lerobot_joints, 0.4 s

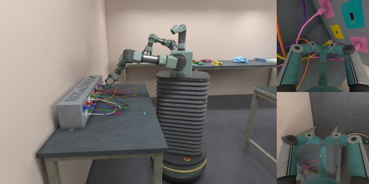R joints 144 72 -116 119 -124 117 24, 423 -413 267, 36 -13 -93, -87 31 -38, 13, tips 0 -14 132, 12 7 132, -13 8 133. L joints 102 20 -117 90 -137 79 74, 657 135 66, 53 16 -83, 79 24 56, 0, tips 0 5 133, 7 -3 134, -6 -3 134. Torso joints 278. Base. Camera 11 1543 487, 24 -92 -30, -97 -24 -2
{"right_j1.pos": 143.6, "right_j2.pos": 72.1, "right_j3.pos": -116.1, "right_j4.pos": 119.4, "right_j5.pos": -123.7, "right_j6.pos": 116.6, "right_j7.pos": 24.1, "right_grip.pos": 9, "right_thumb_x.pos": 0.0, "right_thumb_y.pos": -14.4, "right_thumb_z.pos": 132.2, "right_index_x.pos": 12.3, "right_index_y.pos": 7.1, "right_index_z.pos": 132.4, "right_middle_x.pos": -12.7, "right_middle_y.pos": 7.6, "right_middle_z.pos": 132.7, "left_j1.pos": 102.0, "left_j2.pos": 20.4, "left_j3.pos": -117.0, "left_j4.pos": 89.7, "left_j5.pos": -137.2, "left_j6.pos": 79.0, "left_j7.pos": 73.6, "left_grip.pos": 0, "left_thumb_x.pos": 0.0, "left_thumb_y.pos": 4.8, "left_thumb_z.pos": 133.2, "left_index_x.pos": 6.6, "left_index_y.pos": -2.9, "left_index_z.pos": 133.9, "left_middle_x.pos": -6.2, "left_middle_y.pos": -3.1, "left_middle_z.pos": 133.7, "t1.pos": 278.1, "forward.pos": 0.0, "left.pos": 0.0, "turn_left.pos": 0.0}

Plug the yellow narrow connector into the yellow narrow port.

{"right_j1.pos": 143.6, "right_j2.pos": 72.1, "right_j3.pos": -116.1, "right_j4.pos": 119.4, "right_j5.pos": -123.7, "right_j6.pos": 116.7, "right_j7.pos": 24.1, "right_grip.pos": 9, "right_thumb_x.pos": 0.0, "right_thumb_y.pos": -14.6, "right_thumb_z.pos": 132.3, "right_index_x.pos": 12.1, "right_index_y.pos": 6.8, "right_index_z.pos": 132.4, "right_middle_x.pos": -12.4, "right_middle_y.pos": 7.7, "right_middle_z.pos": 132.8, "left_j1.pos": 99.5, "left_j2.pos": 19.2, "left_j3.pos": -116.5, "left_j4.pos": 82.7, "left_j5.pos": -135.8, "left_j6.pos": 76.8, "left_j7.pos": 70.6, "left_grip.pos": 17, "left_thumb_x.pos": 0.0, "left_thumb_y.pos": -14.6, "left_thumb_z.pos": 115.4, "left_index_x.pos": -20.1, "left_index_y.pos": 11.6, "left_index_z.pos": 104.7, "left_middle_x.pos": 19.8, "left_middle_y.pos": 11.5, "left_middle_z.pos": 105.1, "t1.pos": 278.1, "forward.pos": 0.3, "left.pos": 0.1, "turn_left.pos": 0.0}
